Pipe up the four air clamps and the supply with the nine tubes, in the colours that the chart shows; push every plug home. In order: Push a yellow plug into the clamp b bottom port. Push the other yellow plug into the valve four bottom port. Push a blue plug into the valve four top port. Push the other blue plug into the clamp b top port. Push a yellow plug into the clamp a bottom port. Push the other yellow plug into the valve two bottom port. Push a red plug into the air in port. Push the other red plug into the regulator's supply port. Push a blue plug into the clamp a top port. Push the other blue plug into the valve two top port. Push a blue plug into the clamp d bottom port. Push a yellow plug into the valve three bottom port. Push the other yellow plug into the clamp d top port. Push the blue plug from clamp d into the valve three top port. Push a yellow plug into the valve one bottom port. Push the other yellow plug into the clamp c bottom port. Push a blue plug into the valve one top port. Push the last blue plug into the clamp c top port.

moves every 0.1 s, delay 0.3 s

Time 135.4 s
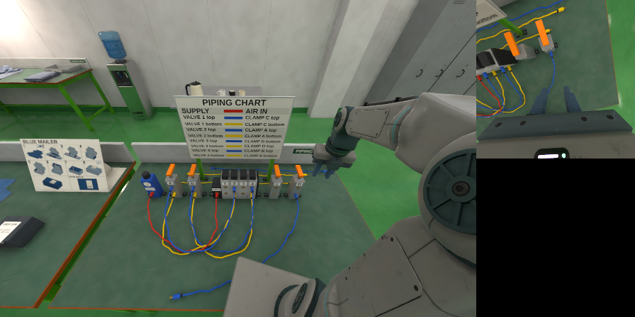C543 R577611346501600503595500468032e554521269

R543540525486531511500
R535541529489530512500
R524542534491529513500
R509543542492528514500
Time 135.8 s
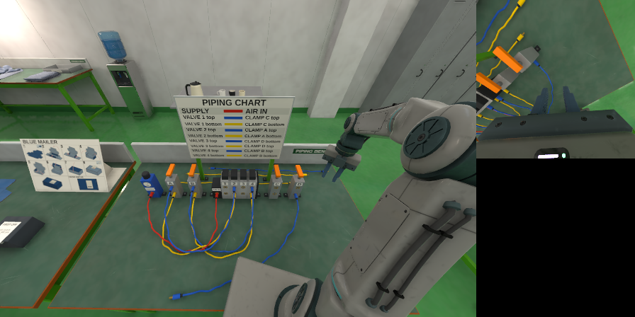C543 R595627355485598484573500432029e575535293

R496544548494527514500
R488545552496526514500
R486544552497525514500
R485543547498523513500
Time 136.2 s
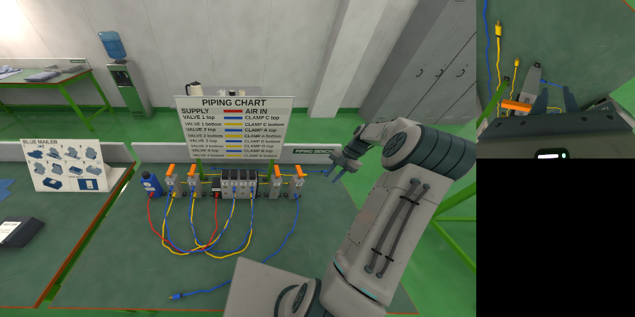C543 R603643369460590482541499409029e590557311

R482542539500520511500
R477538525501514508500
R474534513501508504500
R477526506501504502500
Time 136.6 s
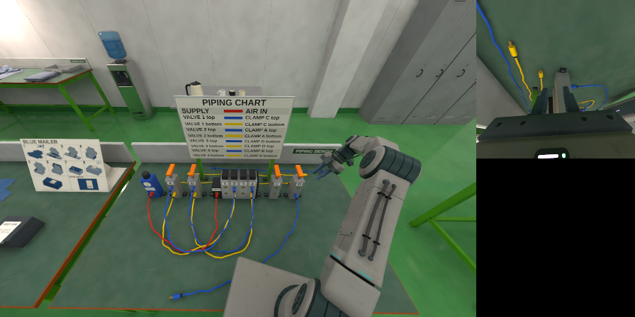C543 R598661388441580494509499400029e596580322

R483518502
R492508501
hold
hold
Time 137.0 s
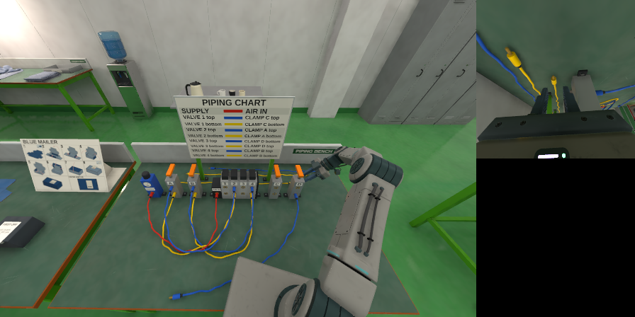C543 R589674394436577501498499400029e596585324

hold
R493507501
R486515502500499500500
R480521502
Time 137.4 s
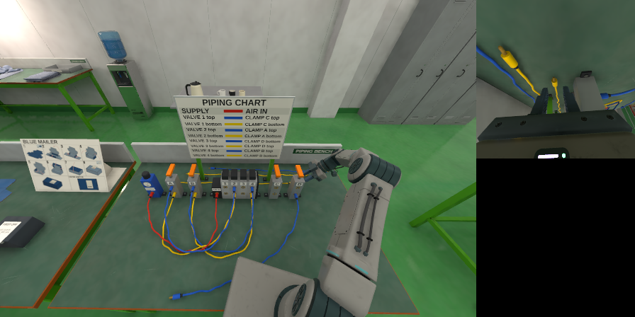C543 R588676394436577501498500400029e595585325

R480521502500499500500
R485516501
R491510501
R495506500
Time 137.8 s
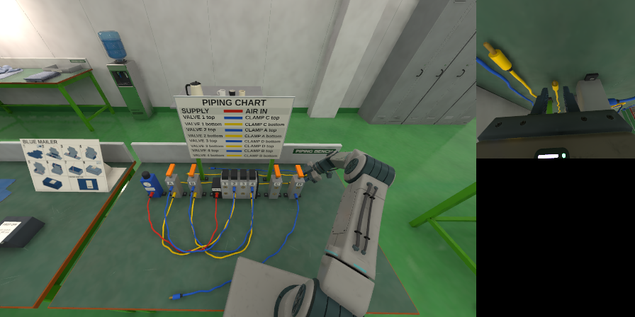C543 R581683395436577500499500400029e593588327

R496505500
hold
hold
R500501500500500500471
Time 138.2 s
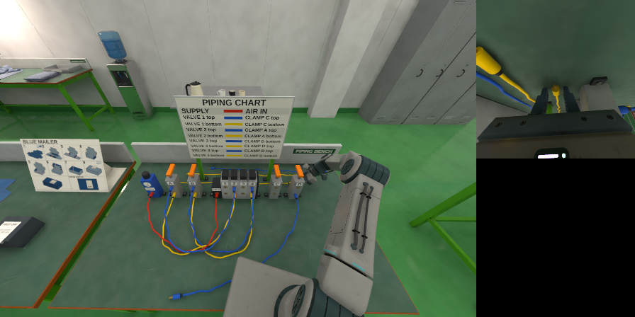C543 R578686395436577500499500400029e593589328

hold
hold
R499501501
hold
hold
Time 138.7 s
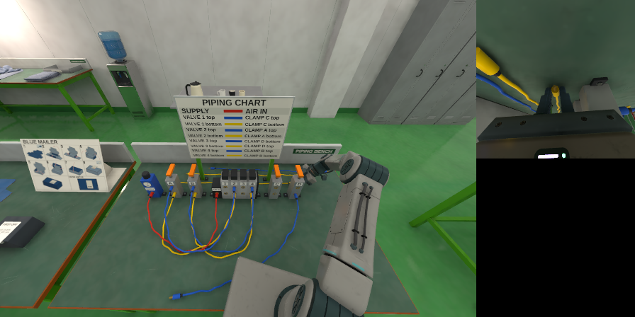C543 R578686395436577500499500400013e593589328

R499501500
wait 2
R504500502
R510499505500500498500
R522498510500500494500
R532498514500500489500
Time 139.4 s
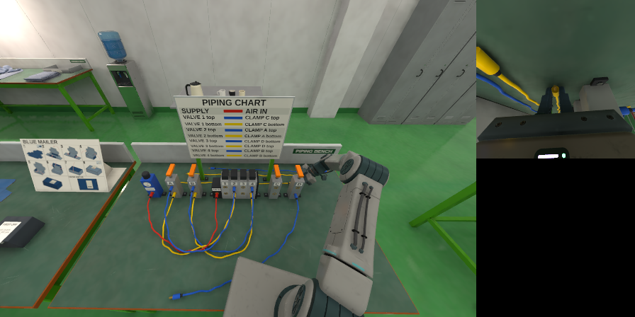C543 R578686396436577500499500400013e593589328

R540498518500501484500
R544498520500501481500
R544498520500501480500
R542498519500501480500
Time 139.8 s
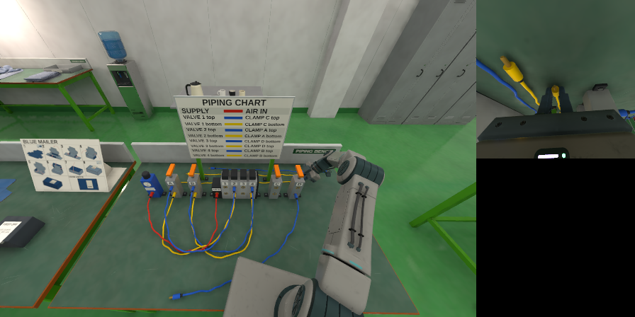C543 R590685400446584500499500400013e591592330

R533499515500501484500
R523500510500500489517
R512501505500500494500
hold
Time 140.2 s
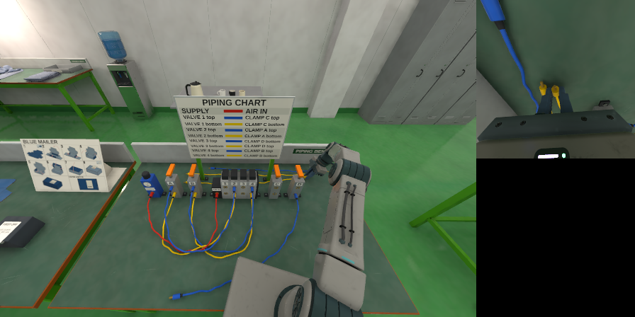C543 R606684408469595501498500400013e587598334

hold
R499500500500500498500
R500500500500500492500
R499500500500500484500
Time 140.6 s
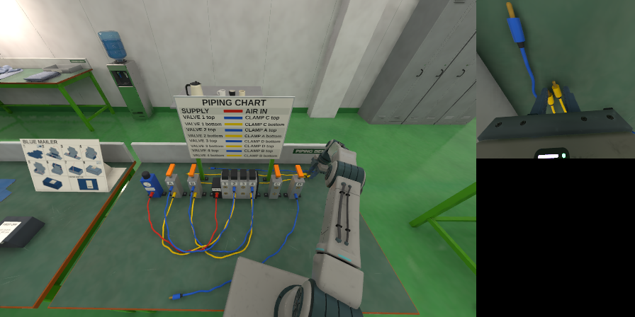C543 R609684409474597500498500400030e586600334

R498499500500500477500
R498500500499500472500
R499500500499500470500
R499499500499500470500
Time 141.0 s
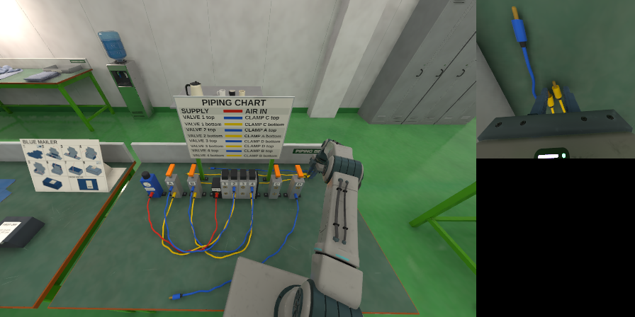C543 R608684409493600500498500400030e579591336

R499499499499500474500
R500500499499500478500
R501501499500500486500
hold
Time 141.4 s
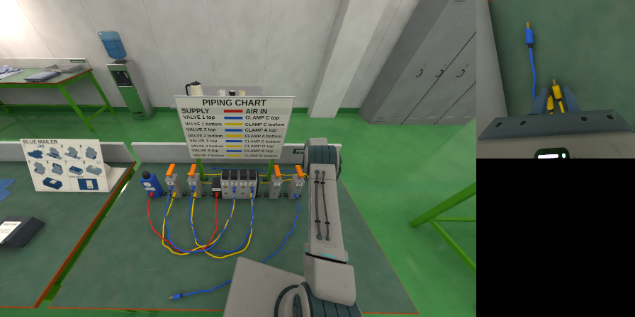C543 R608684409531595499497500400030e558585340

hold
hold
hold
R500503500499496501500
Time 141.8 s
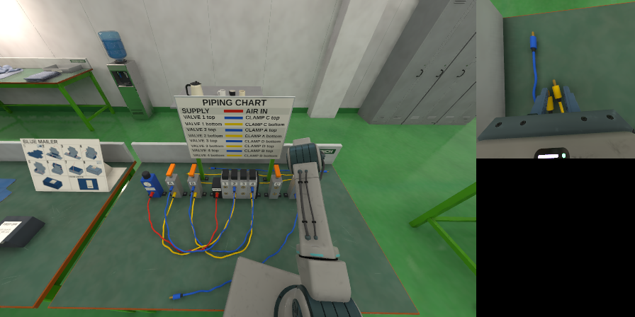C543 R608683409543591500497501400030e551585341

R499505499499492503494e510494497
R498507498499489504500
R498510498499487504493
R498511499498489503500
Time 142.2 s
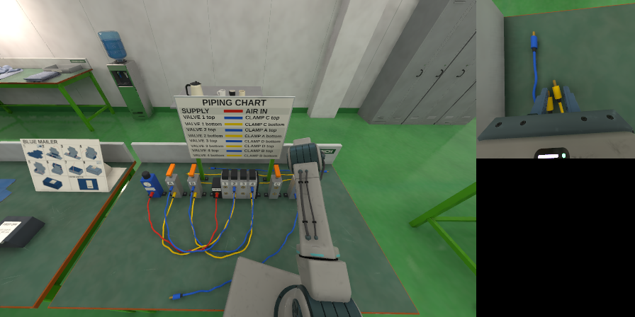C543 R609684409542591502502501400030e552584341

R497513498498493503477
hold
hold
hold
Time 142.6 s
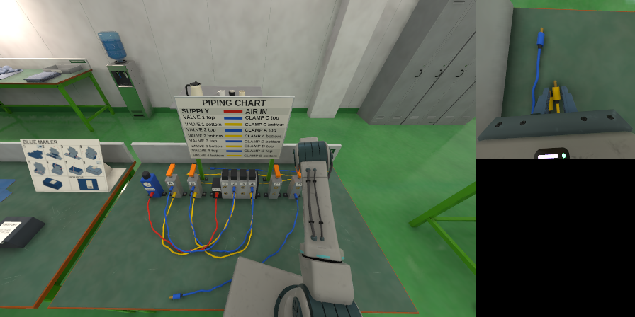C543 R609684410538592507516501401012e556581340

hold
hold
R500507498
R505501498
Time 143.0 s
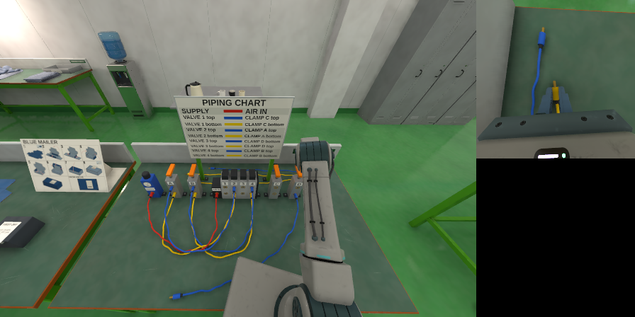C543 R609684410538592508517501401012e556581340

R515500494
R523500491499500501518
R519500492
R509500496500500500500
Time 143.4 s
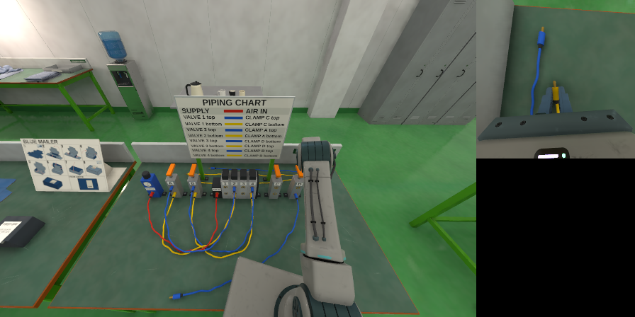C543 R611684408537593506517500401012e558580339

hold
R499500500
R498501500
R497502500
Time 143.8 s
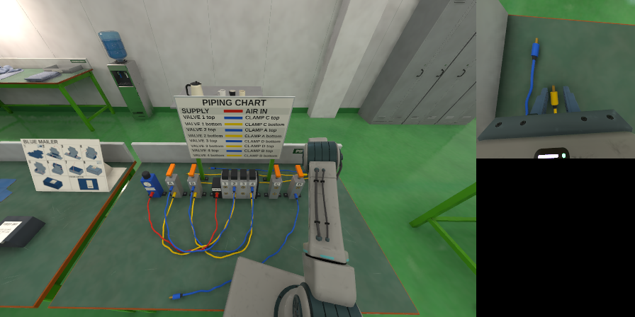C543 R616684406537593506517499401030e561580338

R497501499
hold
R500500500
hold
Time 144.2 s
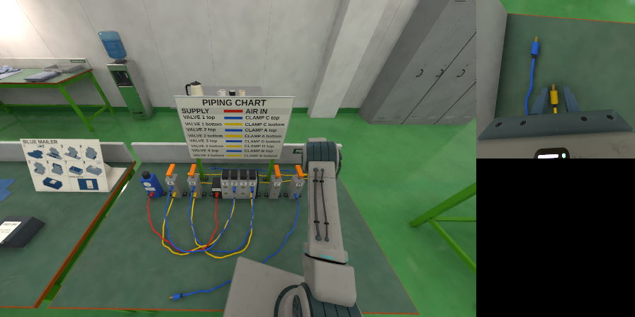C543 R615684406537593506517499401030e560580338

hold
hold
R496503501500500500494
R492506502500500500492
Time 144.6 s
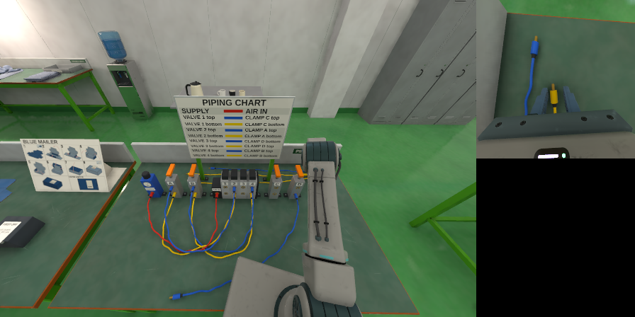C543 R615684406537593506517499401030e560580338

R491508502
R495506501
R498504500
hold
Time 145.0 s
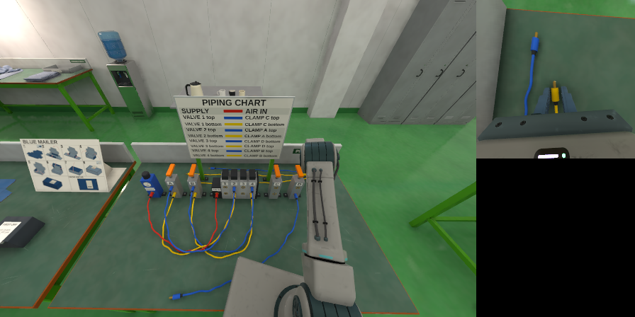C543 R613686406537593506517499401022e559581339

hold
R498504500499500501478
hold
hold
hold
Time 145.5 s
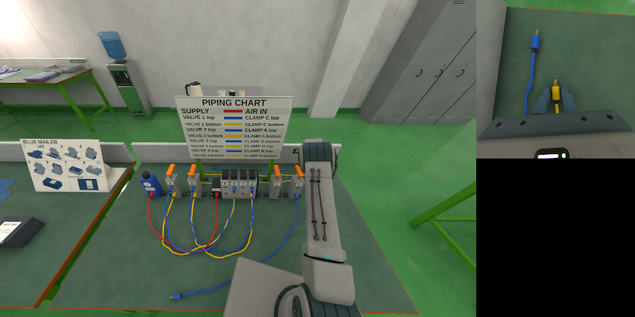C543 R612686407537593506517500401014e558582339

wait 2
R505498499
R513490499
R526476500500501500500
R534463499501501499500
R537451500501502498500
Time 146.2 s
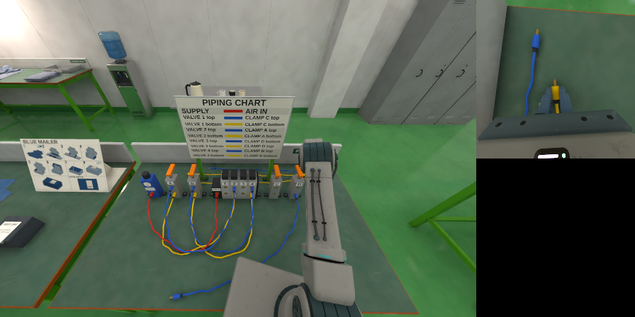C543 R613686406537593505517499401014e560581338

R535443499500503497500
R533437500500503496500
R533435499500503496500
R530436496500501497500
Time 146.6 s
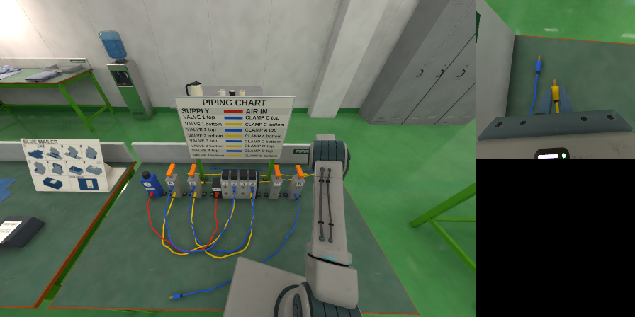C543 R626670406538592506515500401014e566575334

R527438490500498498500
R520441477500490502500
R513444464499482506500
R508447454498477509500
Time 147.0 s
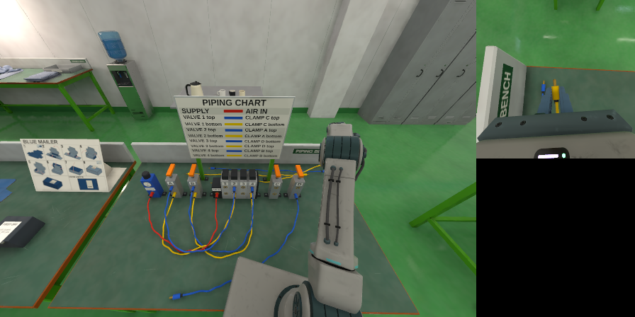C543 R638645405542590504512499401014e570567329

R505448451497474510500
R505450451495473510500
R505450451494473510500
R504450450493473509500
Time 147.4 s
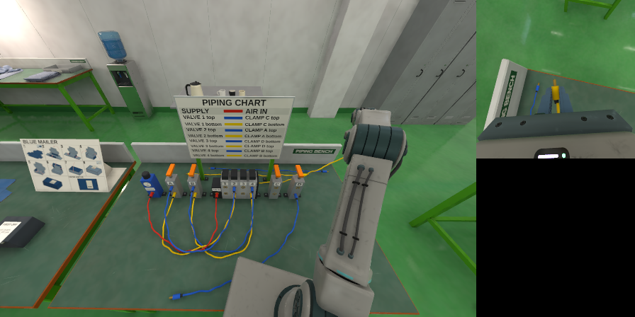C543 R644623391533594512536500407014e575547311

R503450449492472509500
R501451446490472509500
R500453444489471509500
R498453442487471508500
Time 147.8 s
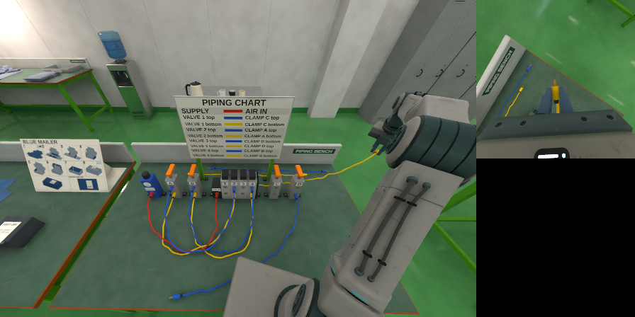C543 R645603371516598514568499427014e580537294

R498453441486470507500
R497455441485471506500
R495460445485472505500
R485476457488478503500
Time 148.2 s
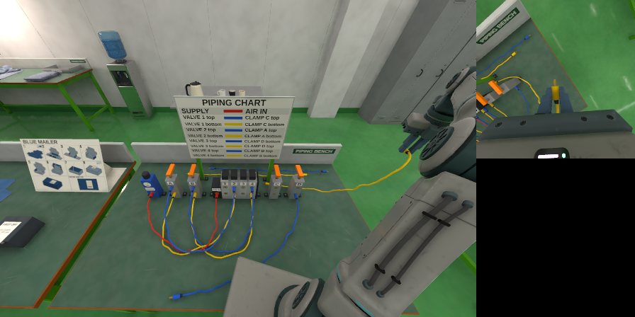C543 R645583348502600502591499459014e581533285

R472495474491484501500
R457518493495492500500
R451531505
R465526507
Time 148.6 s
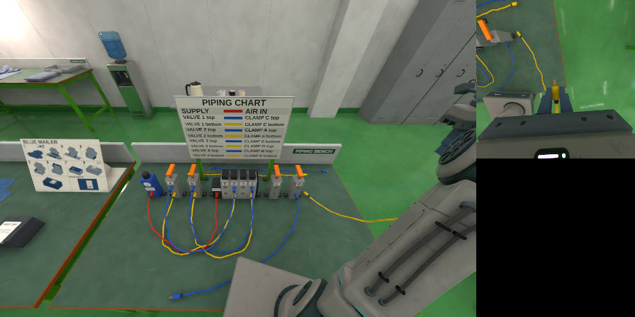C543 R641571329499599486600500492014e576529278

R486511503
hold
hold
hold
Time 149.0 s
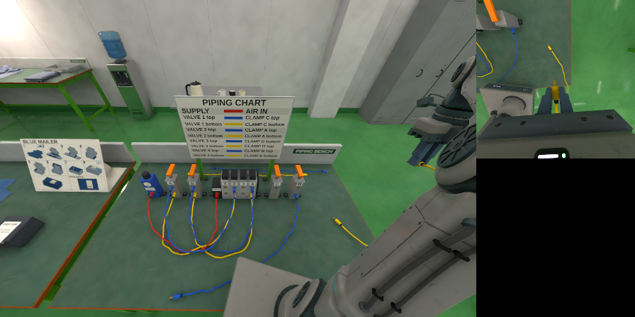C543 R626580329500598483600500497014e567524274

R478517505
R456534510500501500500
R441544514
R441543514501501500500
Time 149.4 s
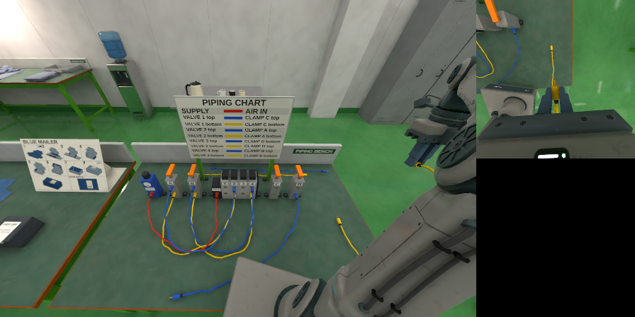C543 R626580329499599483600500497014e566524274

R443543513
R444543512501501501500
R443543512501501500500
R443543513501501500500
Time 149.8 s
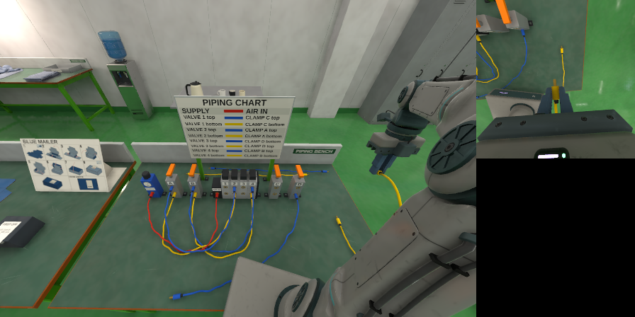C543 R604597335499599483600500495014e558522271

R443543513501501501500
R443543513501501501500
R443543511502501500500
R443541509504501500500
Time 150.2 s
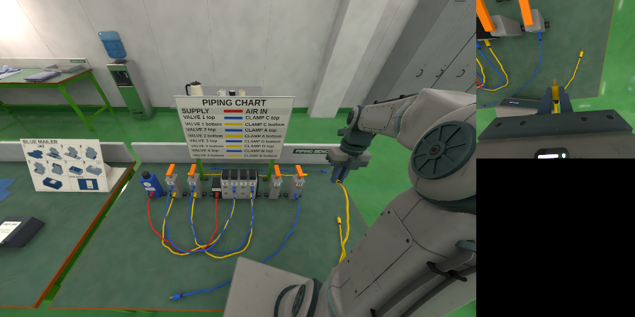C543 R581615340500599484600500494014e555522274

R440537504510500500500
R438532500515499500500
R435528495520498499500
R436526494521497499500
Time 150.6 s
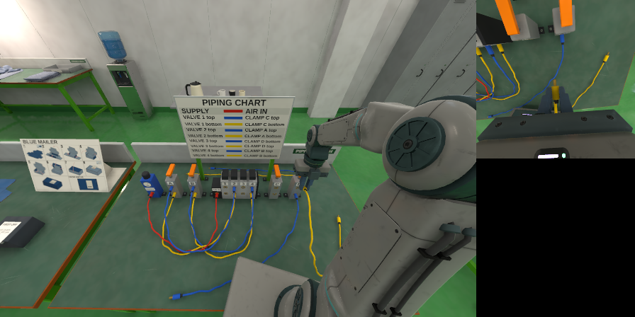C543 R558632344499599488600500493014e552523279

R443523495519497500500
R451520498516498500500
R456518502514499501500
R455518510511499501500e476507519
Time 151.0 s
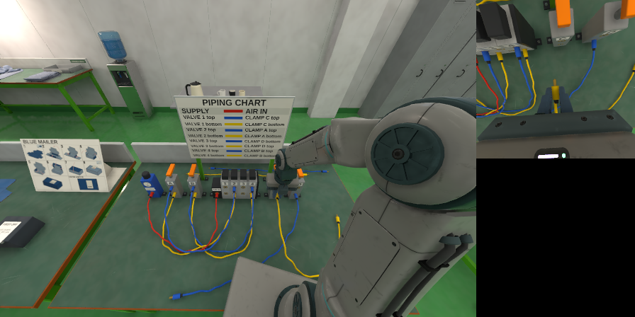C543 R533644343501599514600499496014e544522276

R455519518509499501500e469511525
R462523522507500500500e462515528
R471526521505500500500
R484528518
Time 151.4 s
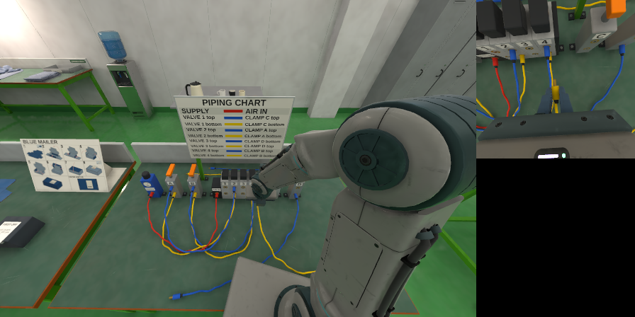C543 R515651345500595531600500498014e534524283

R495531515
R501532512
R501532511
R501525509
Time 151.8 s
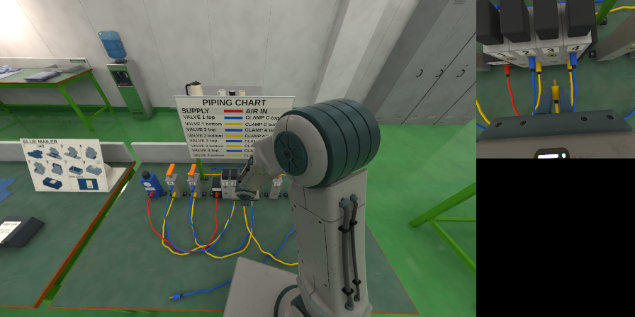C543 R505662353500593536600500498014e518532293

R501518508
R502510505e478513501
Re487507499
hold
